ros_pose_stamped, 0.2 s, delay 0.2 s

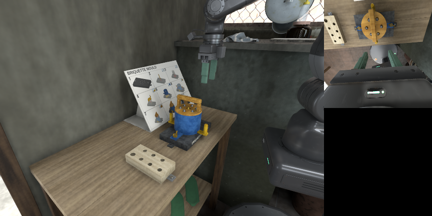R 413 -30 264, 0 0 -100, -26 -97 0, 60. Camera 332 614 418, 36 -84 -41, -92 -39 0
pose: {position: {x: 0.4131, y: -0.0304, z: 0.2642}, orientation: {x: -0.992, y: 0.130, z: -0.002, w: 0.000}}
gripper: {position: 0.0604}

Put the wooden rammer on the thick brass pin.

finished: true
